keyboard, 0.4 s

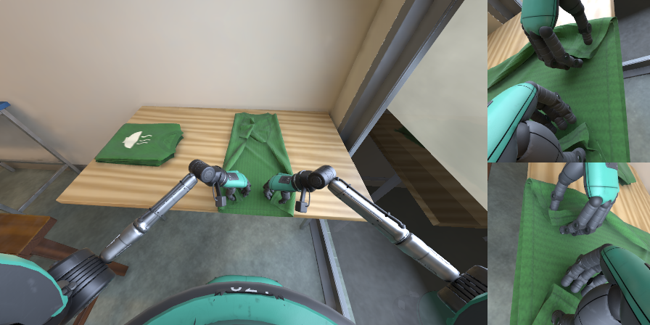R 117 557 306, 0 100 0, -86 0 52, 31, tips 15 24 124, 21 70 125, 4 70 125, -13 70 122, -28 73 109. L -22 559 320, -1 100 0, -90 -1 -43, 32, tips 15 -23 124, 21 -70 126, 4 -70 126, -13 -70 122, -27 -73 109. Base. Head 3 46. Camera 1378, 0 75 66, 100 0 0

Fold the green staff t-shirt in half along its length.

R> x10 thumb 0 6 -1 index 0 -6 0 middle 0 -5 0 ring 0 -6 0 little 0 -5 0 L> x11 thumb 0 -5 -1 index 0 6 1 middle 0 7 0 ring -1 5 -1 little 0 5 0
